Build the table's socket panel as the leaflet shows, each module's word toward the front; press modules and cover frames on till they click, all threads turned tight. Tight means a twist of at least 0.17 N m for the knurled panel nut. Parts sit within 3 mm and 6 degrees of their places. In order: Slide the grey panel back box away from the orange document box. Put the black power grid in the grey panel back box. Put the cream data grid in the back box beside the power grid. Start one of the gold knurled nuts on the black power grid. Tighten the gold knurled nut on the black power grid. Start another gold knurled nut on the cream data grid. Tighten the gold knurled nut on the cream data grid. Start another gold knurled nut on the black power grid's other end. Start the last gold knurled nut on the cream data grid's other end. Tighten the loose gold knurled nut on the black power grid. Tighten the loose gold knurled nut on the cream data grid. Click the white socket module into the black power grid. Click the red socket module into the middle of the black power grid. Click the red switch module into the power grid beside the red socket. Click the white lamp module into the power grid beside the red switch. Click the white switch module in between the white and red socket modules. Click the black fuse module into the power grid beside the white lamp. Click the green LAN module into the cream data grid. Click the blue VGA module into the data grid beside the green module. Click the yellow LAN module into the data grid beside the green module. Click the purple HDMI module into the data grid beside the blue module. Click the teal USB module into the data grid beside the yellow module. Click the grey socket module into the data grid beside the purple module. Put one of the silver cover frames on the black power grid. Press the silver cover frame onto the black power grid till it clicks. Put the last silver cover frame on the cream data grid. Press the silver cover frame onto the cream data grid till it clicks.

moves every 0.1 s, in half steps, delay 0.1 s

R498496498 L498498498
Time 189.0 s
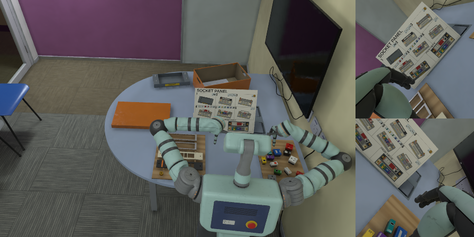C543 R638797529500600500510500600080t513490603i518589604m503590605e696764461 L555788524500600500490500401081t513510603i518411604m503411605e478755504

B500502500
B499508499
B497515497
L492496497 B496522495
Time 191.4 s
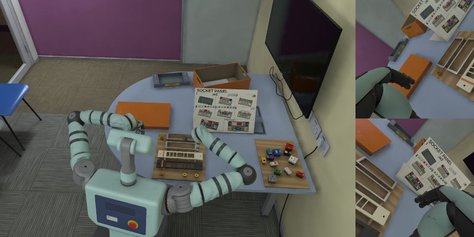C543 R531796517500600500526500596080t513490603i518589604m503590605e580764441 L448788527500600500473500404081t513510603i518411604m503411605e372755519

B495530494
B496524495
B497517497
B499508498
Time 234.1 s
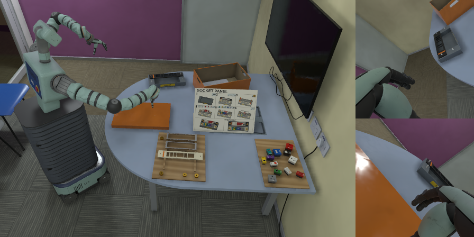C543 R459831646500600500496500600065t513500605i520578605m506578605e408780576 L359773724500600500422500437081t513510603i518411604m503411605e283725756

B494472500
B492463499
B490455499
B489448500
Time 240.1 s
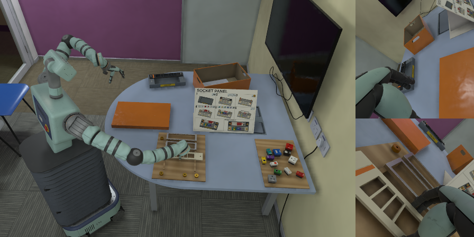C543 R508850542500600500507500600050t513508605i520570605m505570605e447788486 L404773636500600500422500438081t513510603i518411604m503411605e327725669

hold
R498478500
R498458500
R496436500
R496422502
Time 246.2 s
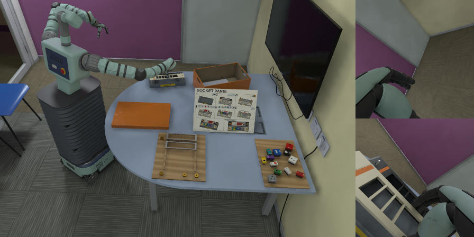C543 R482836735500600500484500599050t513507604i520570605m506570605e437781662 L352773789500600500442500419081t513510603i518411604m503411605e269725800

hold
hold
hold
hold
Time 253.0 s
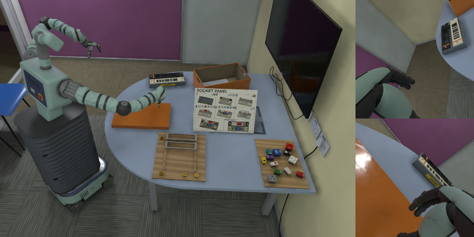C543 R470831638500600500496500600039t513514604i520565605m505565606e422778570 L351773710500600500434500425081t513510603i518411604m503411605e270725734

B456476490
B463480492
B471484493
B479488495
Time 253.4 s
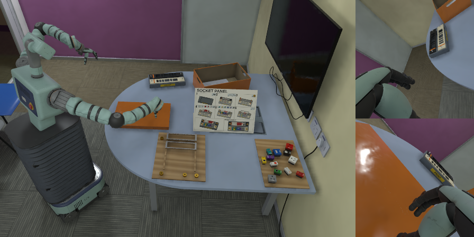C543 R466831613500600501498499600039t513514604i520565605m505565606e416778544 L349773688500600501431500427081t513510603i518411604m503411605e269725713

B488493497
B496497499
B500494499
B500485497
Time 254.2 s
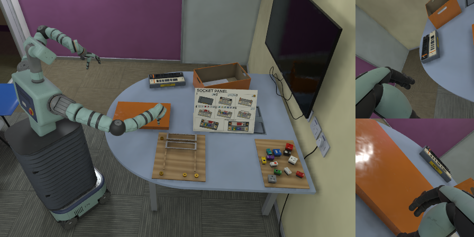C543 R474831595500600500501500600039t513514604i520565605m505565606e420778527 L359773674500600500430500429081t513510603i518411604m503411605e278725699

B499445489
B499440489
B499435488
B499433487
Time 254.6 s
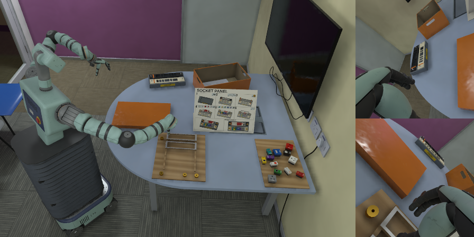C543 R492831572500600500504500600039t513514604i520565605m505565606e435778506 L380774654500600500427500431081t513510603i518411604m503411605e298725683

B499432487
B499432487
B499434487
B499437488
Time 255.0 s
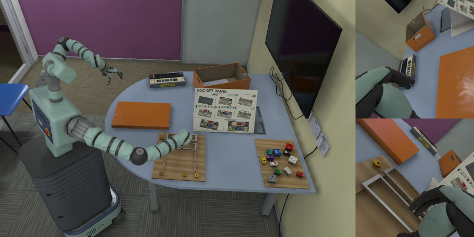C543 R513831542500600500508500600039t513514604i520565605m505565606e453778479 L404773628500600500425500434081t513510603i518411604m503411605e323725661

B499441489
B499447489
B499454491
B499462493
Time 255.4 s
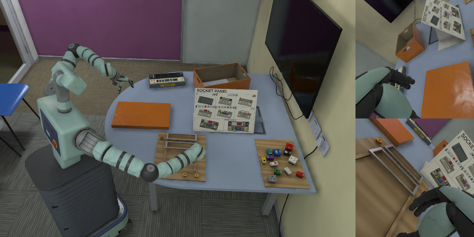C543 R529831516500600500512500599039t513514604i520565605m505565606e468778455 L424773607500600500422500437081t513510603i518411604m503411605e344725642

B500471494
B500480496
B500489498
hold
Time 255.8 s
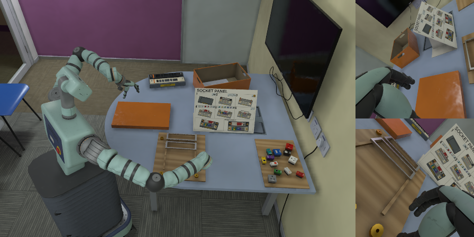C543 R536831504500600500513500599039t513514604i520565605m505565606e475778442 L432773597500600500421500438081t513510603i518411604m503411605e354725631

hold
hold
hold
hold
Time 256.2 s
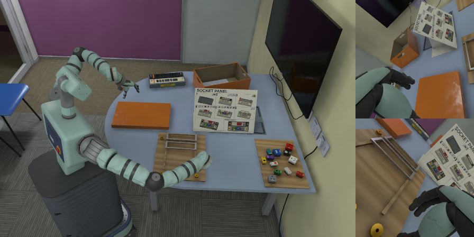C543 R536831505500600500513500599039t513514604i520565605m505565606e475778441 L432773597500600500421500438081t513510603i518411604m503411605e356725630

hold
hold
hold
R490510499
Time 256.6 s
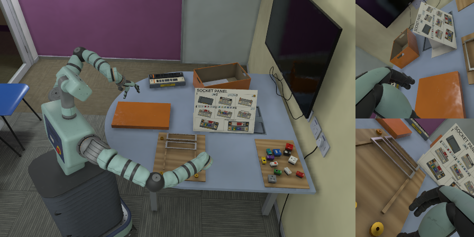C543 R536831504500600500513500599039t513514604i520565605m505565606e475778441 L432773596500600500421500438081t513510603i518411604m503411605e356725630

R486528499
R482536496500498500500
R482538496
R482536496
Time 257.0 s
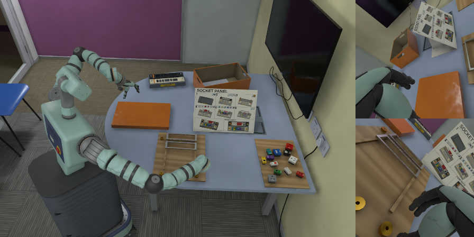C543 R533839504500600500512500599039t513514604i520565605m505565606e474782440 L432773597500600500421500438081t513510603i518411604m503411605e356725630

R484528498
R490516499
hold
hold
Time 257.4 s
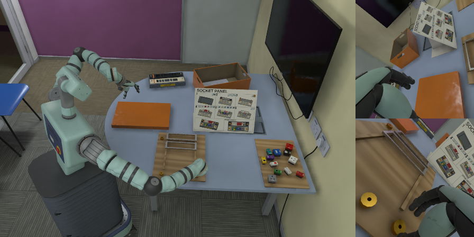C543 R532844503500600500512500599039t513514604i520565605m505565606e473784439 L432773597500600500421500438081t513510603i518411604m503411605e356725630

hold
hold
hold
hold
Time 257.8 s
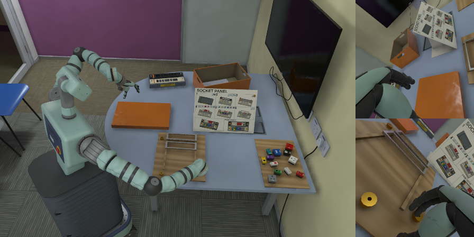C543 R532844503500600500512500599039t513514604i520565605m505565606e473784440 L432773597500600500421500438081t513510603i518411604m503411605e356725630

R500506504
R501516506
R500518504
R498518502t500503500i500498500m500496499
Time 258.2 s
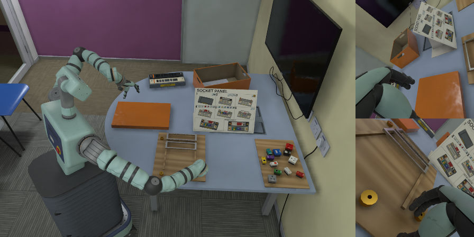C543 R532847504500600500512500599039t513514604i520565605m505565606e473786442 L432773597500600500421500438081t513510603i518411604m503411605e356725630

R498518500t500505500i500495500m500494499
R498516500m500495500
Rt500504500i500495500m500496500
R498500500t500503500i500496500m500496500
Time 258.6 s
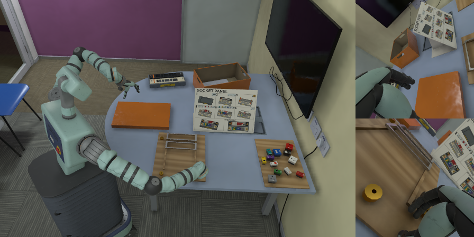C543 R532851504500600500512500599030t513518604i520561605m505560605e473788443 L432773597500600500421500438081t513510603i518411604m503411605e356725630

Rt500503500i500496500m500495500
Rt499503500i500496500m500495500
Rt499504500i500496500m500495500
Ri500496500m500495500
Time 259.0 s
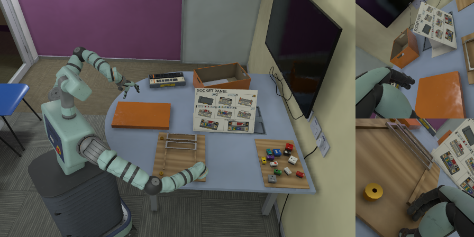C543 R532851504500600500512500599021t513521604i520556605m505554605e473788443 L432773597500600500421500438081t513510603i518411604m503411605e356725630

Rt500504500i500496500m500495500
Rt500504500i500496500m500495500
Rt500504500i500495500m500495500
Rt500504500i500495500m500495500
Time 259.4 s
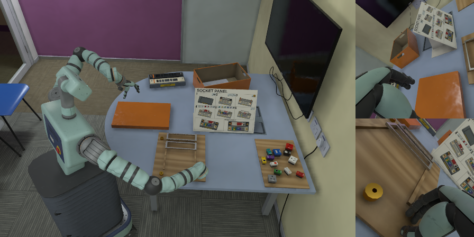C543 R532851504500600500512500599011t513526604i520551605m505548605e473788443 L432773597500600500421500438081t513510603i518411604m503411605e356725630

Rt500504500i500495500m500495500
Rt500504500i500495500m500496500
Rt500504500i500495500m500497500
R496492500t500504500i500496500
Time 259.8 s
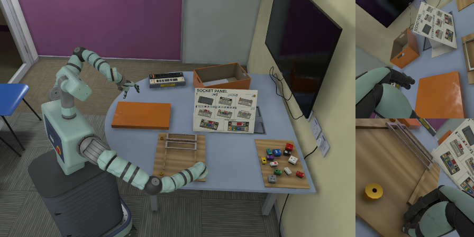C543 R532851504500600500512500599001t513530604i520545606m505543605e473788443 L432773597500600500421500438081t513510603i518411604m503411605e356725630

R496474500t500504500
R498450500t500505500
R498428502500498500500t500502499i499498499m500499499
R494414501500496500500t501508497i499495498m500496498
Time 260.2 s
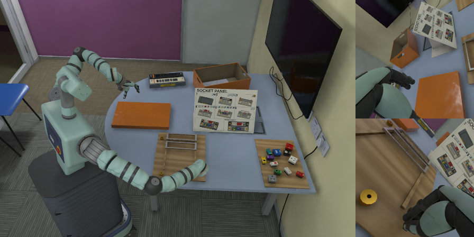C543 R533844504500600500512500599000t513534605i520542606m505542606e473786441 L432773597500600500421500438081t513510603i518411604m503411605e356725630

R484420502500488502500t501508497
R474436501500474502500t500504499i499498499m500498499
R459456504500458500500t500503499
R443474506500444500500e506490505
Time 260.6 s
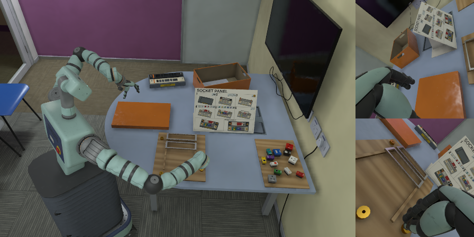C543 R529829504500600500498500600000t513535604i520541605m506541605e474778438 L432773597500600500421500438081t513510603i518411604m503411605e356725630

R433486505500434502500
R427492506500426502500
R425496508500424502500
R425498506500422502500
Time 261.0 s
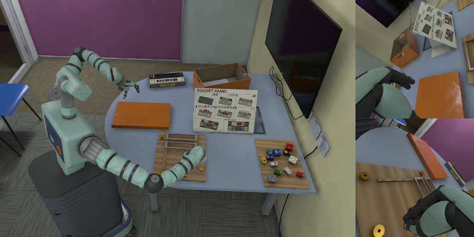C543 R514827506501600500449501586000t513534604i520541605m506541605e474777438 L432773597500600500421500438081t513510603i518411604m503411605e356725630

R425498508500422502500
R425498508500424502500
R425498506500424502500
R425498506500424502500
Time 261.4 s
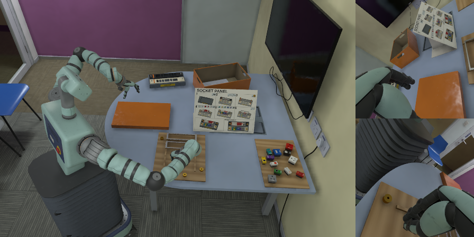C543 R499827507501600500411501545000t513534604i520541605m506541605e476778442 L432773597500600500421500438081t513510603i518411604m503411605e356725630

R429498507500430502500
R439498506500438502500
R453498505500452502500
R465498504500468500500
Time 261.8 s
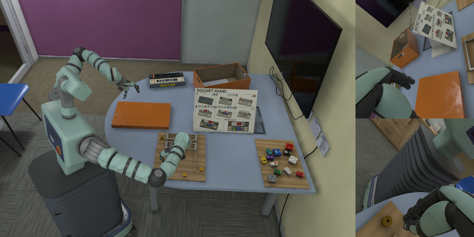C543 R484827508500600500400500494000t513534604i520541605m506541605e478778447 L432773597500600500421500438081t513510603i518411604m503411605e356725630

R482496502500482500500
R492498499
hold
hold
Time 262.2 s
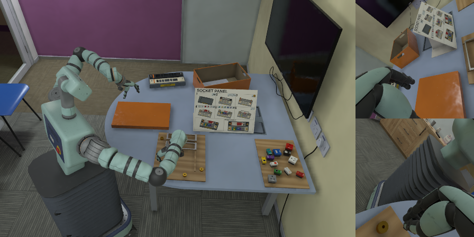C543 R482827509500600500401500486000t513534604i520541605m506541605e478778448 L432773597500600500421500438081t513510603i518411604m503411605e356725630

hold
R498496500
B500502500
B499508500
B499516500
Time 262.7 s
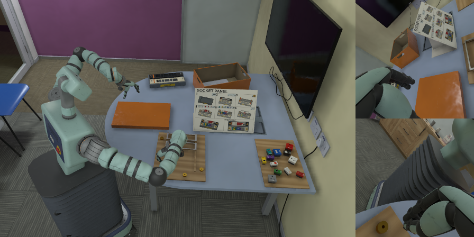C543 R482827509500600500401500486000t513534604i520541605m506541605e478778448 L432773597500600500421500438081t513510603i518411604m503411605e355725630

B498525501
B497533501
B496541501
B496548502
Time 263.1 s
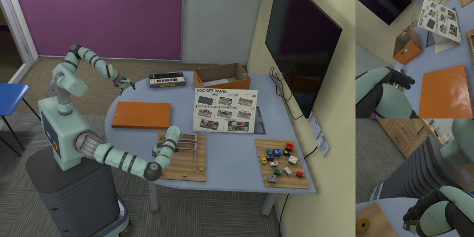C543 R473827518500600500401500486000t513534604i520541605m506541605e471778456 L423773606500600500422500438081t513510603i518411604m503411605e347725638

B496554502
B495559502
B494563502
B494566502
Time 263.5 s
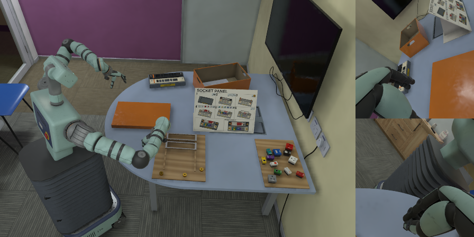C543 R456827537500600500401500485000t513534604i520541605m506541605e455778474 L406774625500600500422500437081t513510603i518411604m503411605e331725655

B495568502
B495569502
B494569502
B494567502
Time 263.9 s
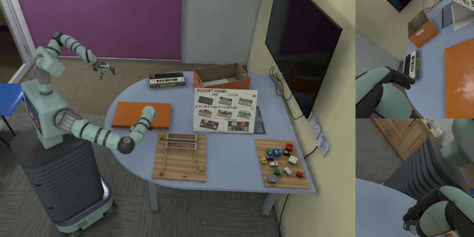C543 R436827560500600500401500484000t513534604i520541605m506541605e435778496 L384773647500600500422500437081t513510603i518411604m503411605e310725677

B495564502
B495561502
B495556502
B496550501
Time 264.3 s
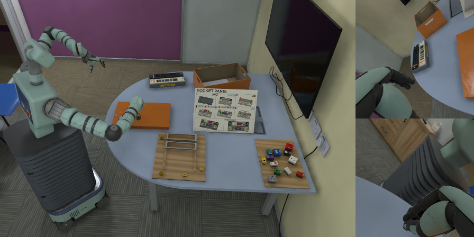C543 R416827581500600500401500484000t513534604i520541605m506541605e416778518 L364773668500600500423500437081t513510603i518411604m503411605e290725697

B496544501
B497537501
B498529501
B498520501
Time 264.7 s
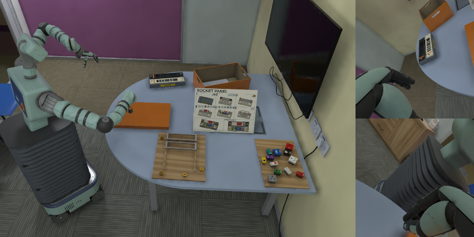C543 R403827595500600500401500483000t513534604i520541605m506541605e402778532 L351773682500600500423500436081t513510603i518411604m503411605e275725712

B499511501
B501504500
B505504500
B512508500
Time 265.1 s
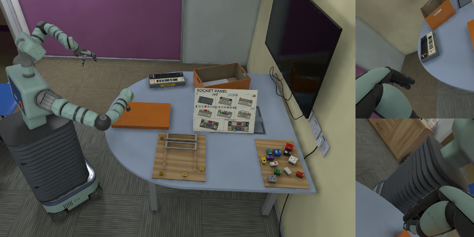C543 R401827598500600500401500483000t513534604i520541605m506541605e398778538 L348773684500600501423500436081t513510603i518411604m503411605e271725717

B520512500
B528517500
B535522500
B540525500
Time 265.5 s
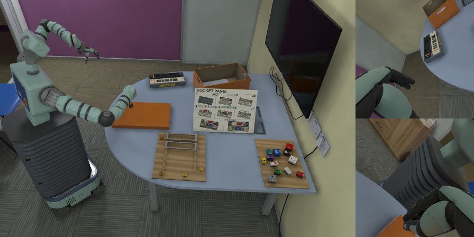C543 R404827609500600500401500483000t513534604i520541605m506541605e401778547 L352773696500600500423500436081t513510603i518411604m503411605e274725725

B545528500
B550532501
B553534501
B556535500
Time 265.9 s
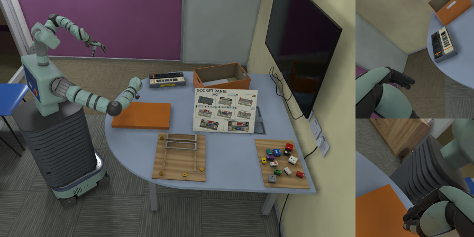C543 R413827636500600500401500483000t513534604i520541605m506541605e411778576 L360773722500600500423500436081t513510603i518411604m503411605e283725754

B558537500
B558537501
B558537501
B556536501
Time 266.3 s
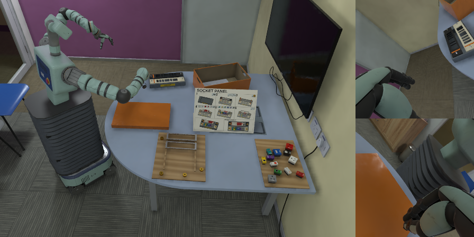C543 R421827661500600500401500483000t513534604i520541605m506541605e418778597 L369774748500600500423500436081t513510603i518411604m503411605e290725776

B553534500
B551532500
B546530501
B541526501
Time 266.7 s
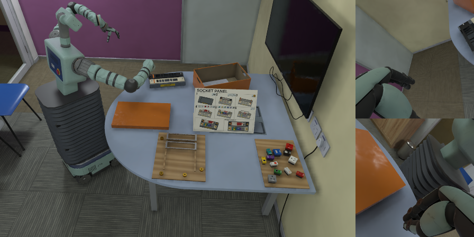C543 R429827688500600500401500483000t513534604i520541605m506541605e426778624 L377773774500600500423500436081t513510603i518411604m503411605e299725802

B535522500
B529518500
B522514500
B514509500
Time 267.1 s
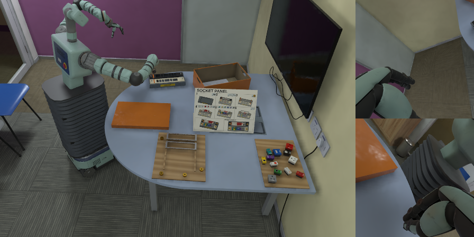C543 R435827705500600500402500483000t513534604i520541605m506541605e432778642 L382774791500600500423500436081t513510603i518411604m503411605e304725820

B507505500
hold
hold
hold
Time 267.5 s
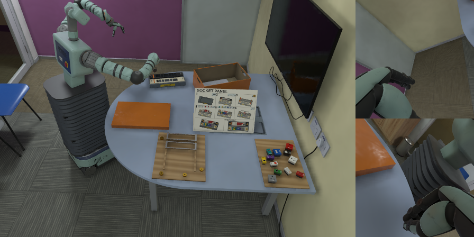C543 R435827707500600500402500483000t513534604i520541605m506541605e433778647 L382773794500600500423500436081t513510603i518411604m503411605e305725825

hold
hold
hold
hold
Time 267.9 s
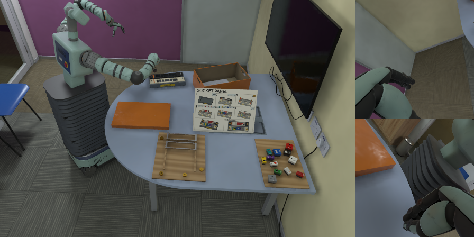C543 R436827707500600500401500483000t513534604i520541605m506541605e433778647 L383774794500600500423500436081t513510603i518411604m503411605e305725825

hold
R501498508504488498500
R504502523506474499500
R506504537508458497500
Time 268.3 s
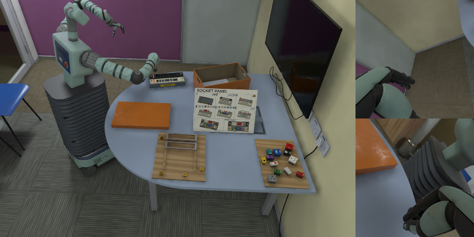C543 R436827709500600502403501476000t513534604i520541605m506541605e434778648 L383773794500600500423500436081t513510603i518411604m503411605e305725825

R509504545513444495500e512498562
R513504554513436493500e513482568
R512504556511432491500e512476574
R511502551509436491500e507478567
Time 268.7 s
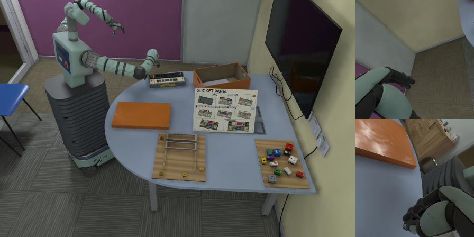C543 R439829721500599512426508433000t513534604i520541605m506541605e437776665 L383773794500600500423500436081t513510603i518411604m503411605e305725825

R508498543507444491500e504480557
R505496531505460494500e502484542
R504496523502470496500e499492532
R506496523501468494500e498490536
